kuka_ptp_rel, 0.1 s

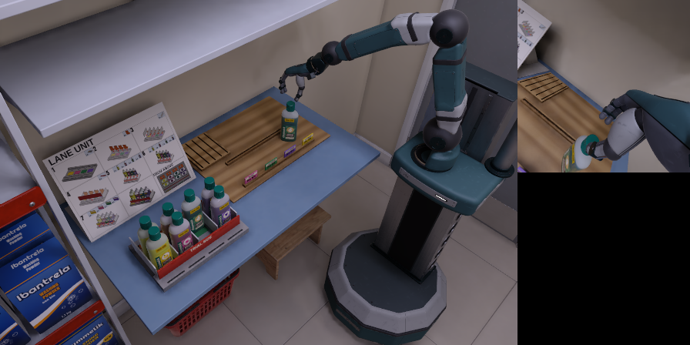R joints 74 8 117 14 15, 228 -503 1092, 18 -4 -98, 6 -100 5, 47, tips 15 16 125, 21 78 125, 4 78 125. Torso joints 647. Base. Camera 1183 356 2022, -47 -50 -72, -74 68 1

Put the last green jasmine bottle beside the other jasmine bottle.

PTP_REL {A1 -0.24, A2 0.12, A3 -0.11, A4 0.04, A5 0.10}
GRIP(47.1)
SET_base({forward 13.2, left 0.0, turn_left 0.00})
